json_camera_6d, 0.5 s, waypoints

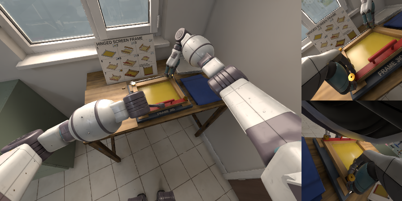R 153 -198 845, 0 59 81, -65 61 -45, 23, tips 22 36 153, 34 80 155, 9 80 154. L -50 55 659, 2 60 80, 20 78 -59, 24, tips 21 -35 153, 34 -79 155, 9 -80 155. Base. Head -8 54. Camera 641, 0 -59 -80
{"right": {"position": [0.153, -0.198, 0.845], "rotation": [0.763, 0.521, -0.382, -0.647, 0.614, -0.452], "gripper": 0.023, "thumb": [0.022, 0.036, 0.153], "index": [0.034, 0.080, 0.155], "middle": [0.009, 0.080, 0.154]}, "left": {"position": [-0.050, 0.055, 0.659], "rotation": [0.979, -0.170, 0.109, 0.201, 0.779, -0.594], "gripper": 0.024, "thumb": [0.021, -0.035, 0.153], "index": [0.034, -0.079, 0.155], "middle": [0.009, -0.080, 0.155]}, "base": [0.000, 0.000, 0.000], "head": [-0.134, 0.935]}

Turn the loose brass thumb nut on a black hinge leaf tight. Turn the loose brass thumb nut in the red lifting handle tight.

{"right": {"position": [0.154, -0.200, 0.843], "rotation": [0.840, 0.431, -0.328, -0.542, 0.678, -0.497], "gripper": 0.003, "thumb": [0.023, 0.048, 0.150], "index": [0.033, 0.072, 0.153], "middle": [0.008, 0.075, 0.152]}, "left": {"position": [-0.049, 0.053, 0.658], "rotation": [0.949, -0.256, 0.184, 0.315, 0.763, -0.565], "gripper": 0.004, "thumb": [0.022, -0.043, 0.151], "index": [0.033, -0.072, 0.153], "middle": [0.009, -0.076, 0.154]}, "base": [0.000, 0.000, 0.000], "head": [-0.133, 0.935]}
